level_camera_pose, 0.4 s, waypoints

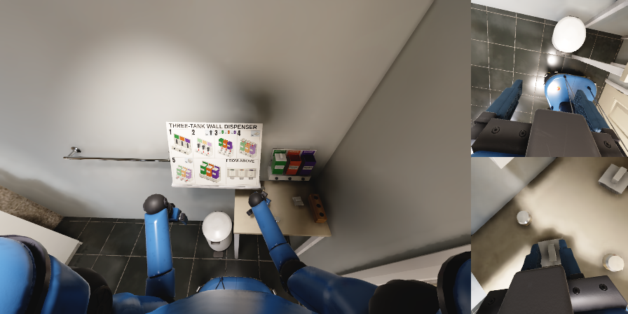R 172 871 451, 32 83 45, 81 0 -59, 35. L -289 759 282, 1 99 10, 100 0 -3, 94. Base. Camera 926, 0 74 68, 100 0 0
R543718363532583545581500441035 L428690320501599510600500497094 B500500500

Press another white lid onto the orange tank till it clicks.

R543724363
